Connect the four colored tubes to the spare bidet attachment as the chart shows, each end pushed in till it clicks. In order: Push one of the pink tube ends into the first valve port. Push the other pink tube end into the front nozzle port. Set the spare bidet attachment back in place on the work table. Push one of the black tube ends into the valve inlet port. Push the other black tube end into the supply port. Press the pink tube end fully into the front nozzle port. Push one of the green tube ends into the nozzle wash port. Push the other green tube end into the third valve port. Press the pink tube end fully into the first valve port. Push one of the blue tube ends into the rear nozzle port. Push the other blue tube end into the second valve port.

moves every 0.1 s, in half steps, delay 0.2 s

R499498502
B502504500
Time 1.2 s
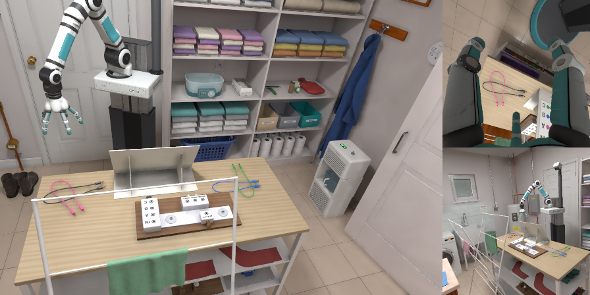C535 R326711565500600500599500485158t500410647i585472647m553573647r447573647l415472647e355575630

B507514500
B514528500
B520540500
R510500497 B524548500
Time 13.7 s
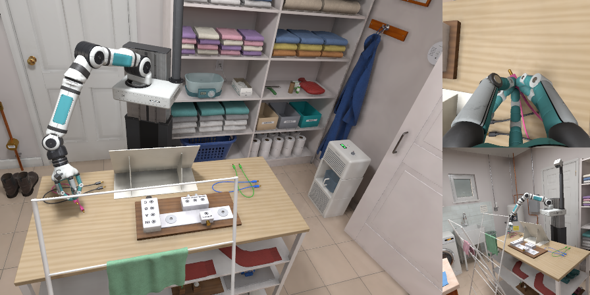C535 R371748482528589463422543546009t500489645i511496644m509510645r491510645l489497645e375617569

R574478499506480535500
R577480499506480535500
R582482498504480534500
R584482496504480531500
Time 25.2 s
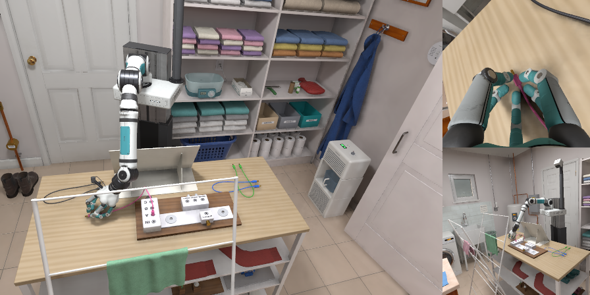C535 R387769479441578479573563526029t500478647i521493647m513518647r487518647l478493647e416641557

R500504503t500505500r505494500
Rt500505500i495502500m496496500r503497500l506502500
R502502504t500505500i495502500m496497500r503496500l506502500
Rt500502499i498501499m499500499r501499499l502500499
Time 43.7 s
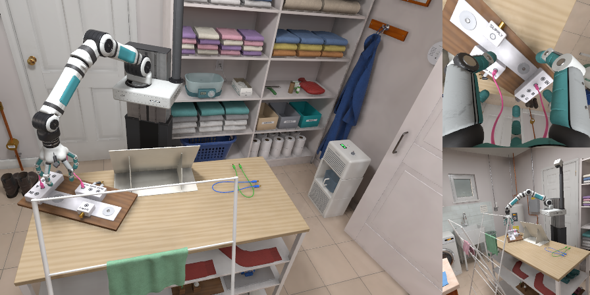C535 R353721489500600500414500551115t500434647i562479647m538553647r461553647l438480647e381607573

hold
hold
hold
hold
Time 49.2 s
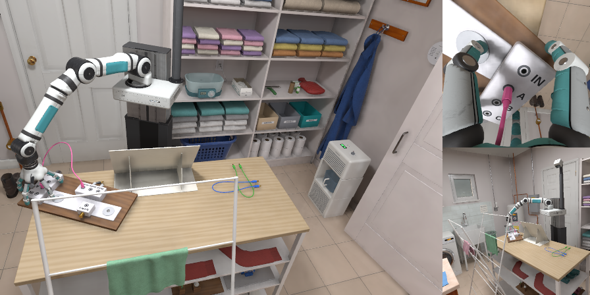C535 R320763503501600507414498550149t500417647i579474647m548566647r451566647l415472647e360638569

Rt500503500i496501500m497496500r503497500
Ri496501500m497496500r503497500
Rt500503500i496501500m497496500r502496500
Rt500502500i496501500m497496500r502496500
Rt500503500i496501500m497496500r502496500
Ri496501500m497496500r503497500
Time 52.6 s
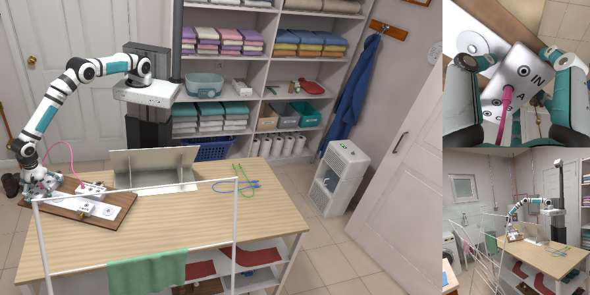C535 R320763503501600507414498550099t500437647i569478647m525534647r460555647l415472647e360638569

Rt500503500i490503501m494492497r506491500l511504504
Rt500514499i476508500m486481492r515479499l526509506
Rt500525497i462512496m480472485r522469494l541514506
Rt500522496i460514494m480471483r521468493l543516504
Ri461514493m481471482r515471493l538518503
Ri461514493m482470482r510473494l532520502
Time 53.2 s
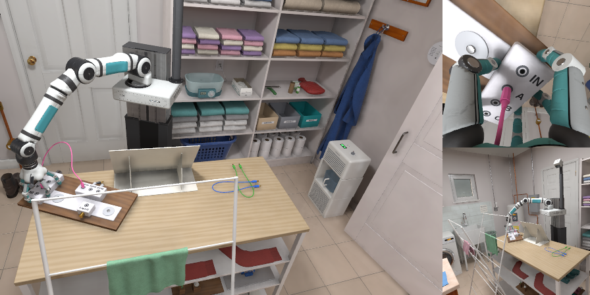C535 R319763502501600507414498550081t500447646i564478647m521531646r473547647l427470649e360639569

Rr508473494
Rm483469482l530521502
Rr508472494
hold
Rm484468482r507472494l529522502
hold
Rm485468482r506471494l529524502
R505494504498498503500
R505488504498498506500
R506480505498500506500i461514493m486467481r505470493l528525502
R508472503497498508500
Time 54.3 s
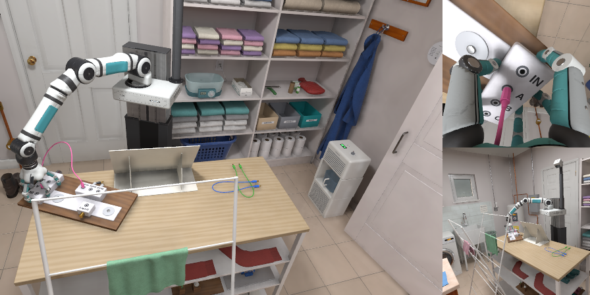C535 R320762502501600506414497550081t500447646i564479647m521531646r473547647l428470649e361637569

R508468503495498509500m487466481l528526502
R508466503497498510500
R506466502498498509500t501518496r505469493l527527502
R506464502498498509500t501518496m488466481r504469493l527528502
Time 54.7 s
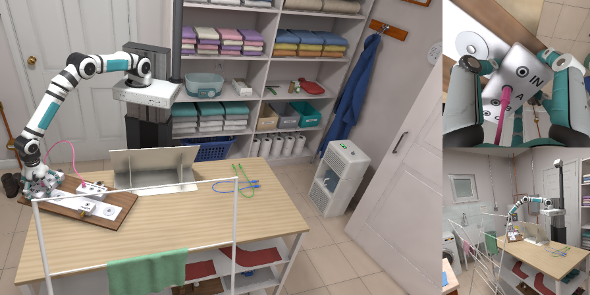C535 R321758503496600504414494551081t500447646i564479647m521531646r473547647l428470649e363630570

R503472502
R502478501499496504500t501518496m489465481l527529502
hold
Rt501518496m490465481r503468493l526530501
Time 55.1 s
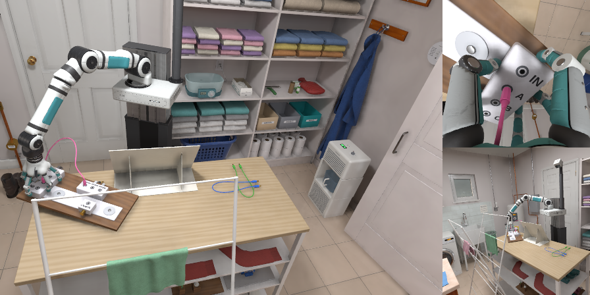C535 R321754503491600503414490551081t500447646i564479647m521531646r472547647l427470649e365626570

hold
Rt501518496i462515493m490464481l526531501
hold
Rt501518496m491464481r502468493l525532501
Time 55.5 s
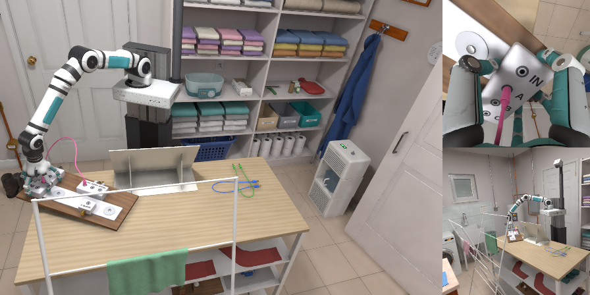C535 R321753503491599503414490551081t500447646i564479647m521531646r472547647l427470649e365625570

R503490500
R508490493t501518496m492463481r502467493l525533501
R515492484499492502500
R524494475499490502500
R530492468497488500500t501518496m492463481r500466493l524534501
R536492462497486500500
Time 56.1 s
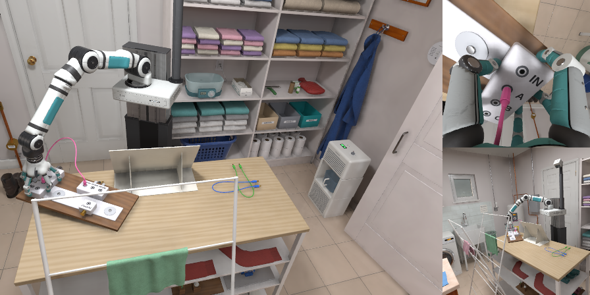C535 R323753500490599503413490549081t500447646i564478647m522531646r472547647l427471649e366627569

R541492456499486502500
R547492453500486500500t501518496i461516493m493462481r499465492l523535501
R551492451498484499500t501518496
R553492450497484500500t501518496
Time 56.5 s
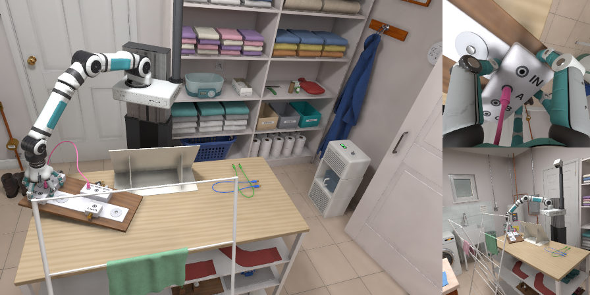C535 R330753491490599502410490542081t500447646i563478647m522531646r472548647l427471649e371631565

R557492453499486502500t501518496r498464492
R558490454500486500500t501518496i461517493r497464492
R559490457498488499500t501518496
R557492458497488500500t501518496i461518493r496463492
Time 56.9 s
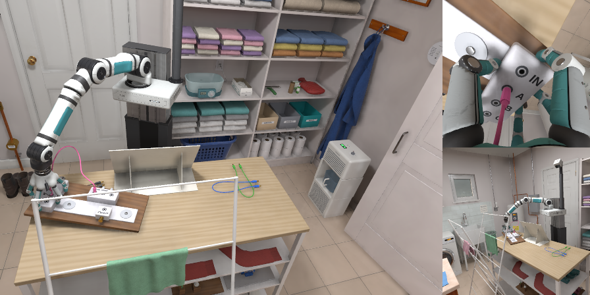C535 R343753479490599501405490531081t500447646i563478647m522531646r473548647l426472649e377637562

R560492461499488502500t502518496l523533501
R561490464500488500500t502518496m492462480
R562490465498490499500t502518496i462519492r495462491
R564492469498490499500t502518496i462519493m493462481
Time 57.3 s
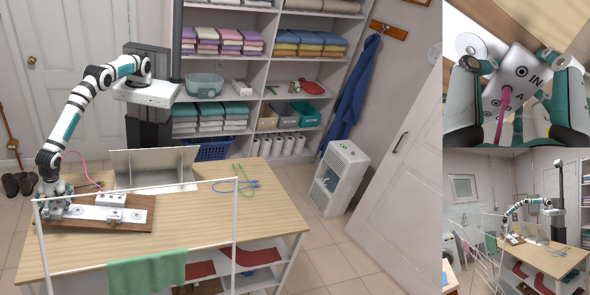C535 R354753471489599500403490523081t500447646i563478647m522531646r472548647l426472649e384643559

R566492470498490499500t502518496
R568492474500490500500t502518496
R567490476497490500500t502518497i462520493
R567490481498490499500t502518496
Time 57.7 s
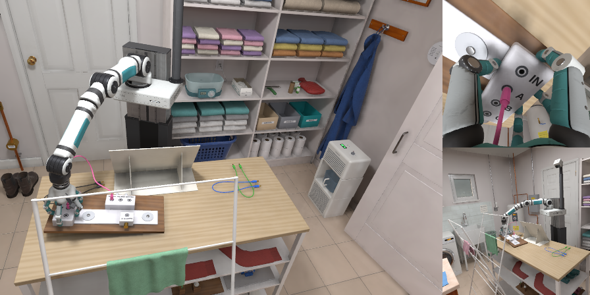C535 R369753463490599499401490513081t500447646i563478647m522531646r472548647l426472649e391650557

R568490484498492499500t502518496l523532501
R570492488500492500500t502518496
R569488492497494500500t502518496m493462480
R572490502498496499500t502518496i463521493m493463481
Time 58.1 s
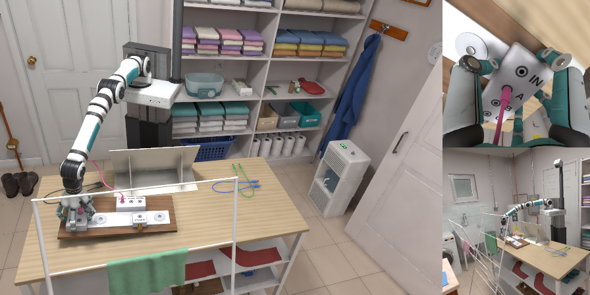C535 R382753459490599498401490507081t500447646i563478647m522530646r472548647l426472649e398655556

R571488509498498499500t502518496m493462481
R569492518t502518496
R567490521t502518496
R566494523t502518496
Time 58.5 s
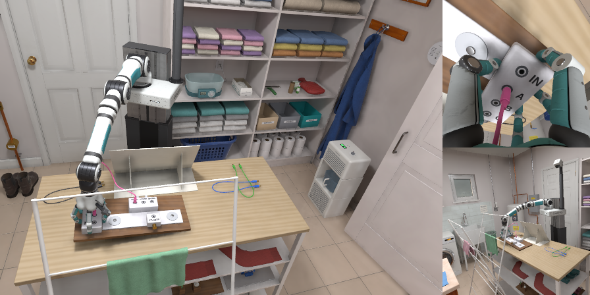C535 R397754459490599498401490503081t500447646i563478647m522531646r472548647l426472649e405650556

R567498521500502497500t502518496
R567502521t502518496
R567504521500500497500t502518496i463522492
R566504523501500496500t502518496
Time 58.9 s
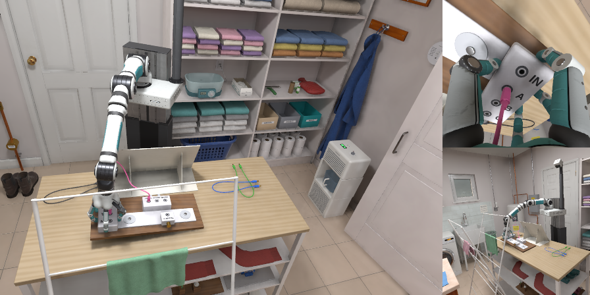C535 R414755464491600498400491503081t500447646i563478647m522531646r472548647l426472649e412646556

R567504521499502494500t502518496
R566504523t502518496m493462481l523531501
R567504521501502496500t502518496
R565504520t502518496
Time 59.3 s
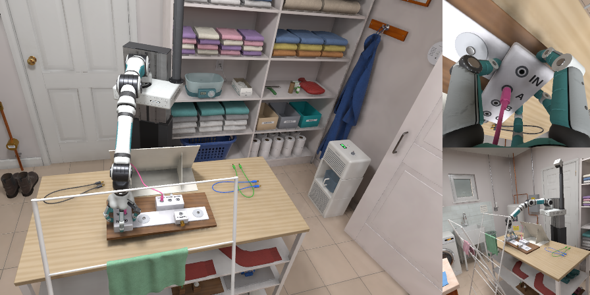C535 R428758468494600499400494503081t500447646i563479647m522531646r472548647l426472649e418645557

R564504522498502496500t502518496
R560500521499500494500t502518496
R552500517t502518496i463522492
R545500514500502497500t502518496
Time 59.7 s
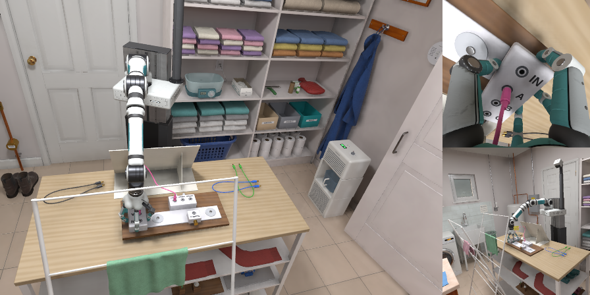C535 R442760472497600500400497503081t500447646i563479647m522531646r472548647l426472649e424645558

R537498514t502517496
R527496511498502496500t502518496
R518494509t502517496i463523492
R506498505t502518496
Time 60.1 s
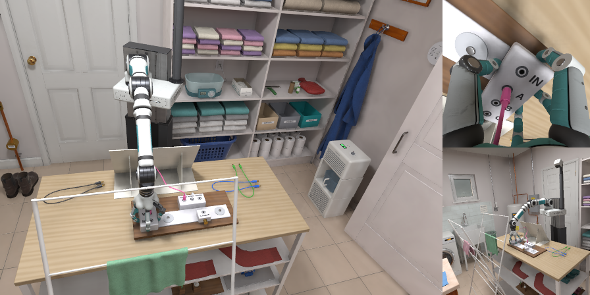C535 R451762474498600500400498503081t500447646i563479647m522531646r472548647l426472649e428647559

R500498503500502497500t502517496
R496500502498502496500t502517496
R497498500t502517496l522531501
Rt502518496
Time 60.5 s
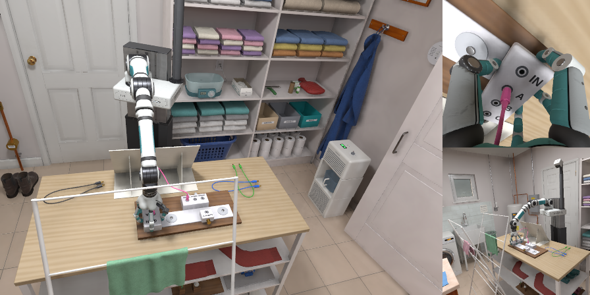C535 R452764475499600501400499504081t500447646i563479647m522531646r472548647l426472649e428648559

Rt502517496
Rt502517496
Rt502517496
R499498502498502499500t501512498i472516497m490472487r500472495l519518503
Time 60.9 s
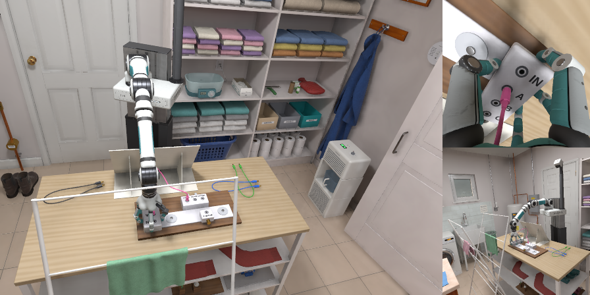C535 R452764475500600501400500504081t500447646i563479647m522531646r472548647l426472649e428648559

Rt500504500i492505501m498492498r501493500l505505502
Rt500499500i501500500m501500500r499500500l499500500
Rm501500500r499500500
Rt500499500i501500500m501500500r499500500
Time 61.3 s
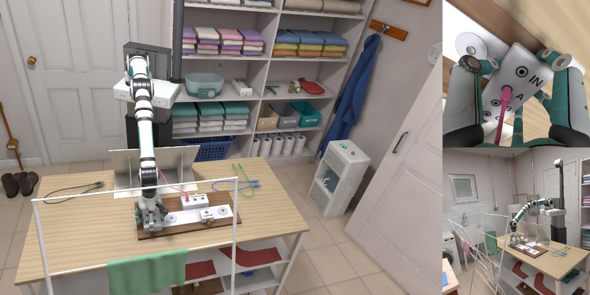C535 R452764475500600501400500503083t500446647i564478648m522532647r473549647l426471649e428649559

R498500503m501500500r499500500l500501501
Rt500497500i503499500m503501500r497501500l500501501
Rt500490500i507498500m507507500r491505500l497501501
Rt500485500i510497500m510512500r487509500l494502499
Rt500486500i512497499m512516500r485512499l493503498
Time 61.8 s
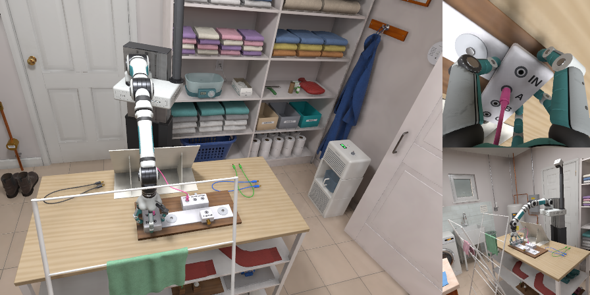C535 R452764474500600500400500504089t500443647i567478648m524534647r471551647l422470649e428649559

Rt500488500i512497499m513517500r490508499l493503498
Rt500489500i510497499m513518499r493506499l494503497
Rt500490500m513518499r495506500
Rt500490500m511515499r495507500
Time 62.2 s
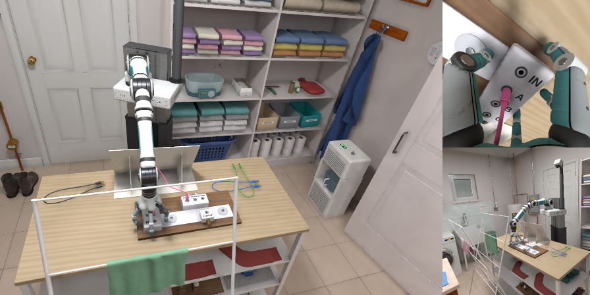C535 R452764474500600500400500505129t500425647i581474647m538552647r455563647l414472647e428649559

Rm508512499r495508500
Rt500494500m505507500
Rr498502500
Rl501500500
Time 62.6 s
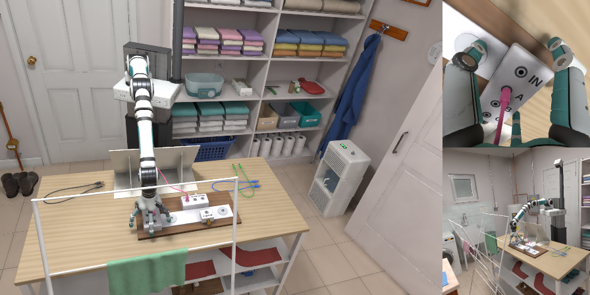C535 R452764474500600500400500505158t500412647i585472646m553572646r448573646l412473645e428649559

Rl502500501
hold
R498494503l502499501
R498482503
R498464503
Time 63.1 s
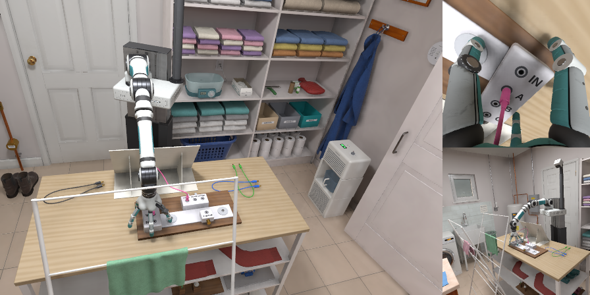C535 R452764474500600500400500504158t500410647i585472646m553573647r447573646l413472646e428648559

R498440503
R499420502
R499404502
R498396503
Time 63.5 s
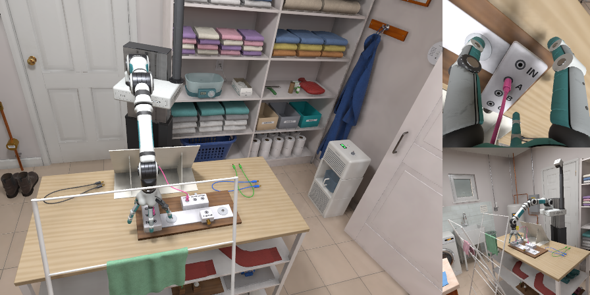C535 R452753474500600500400500504158t500410647i585472647m553573647r447573646l414472646e428639560

R496392502
R492394501
R484398498
R478406496
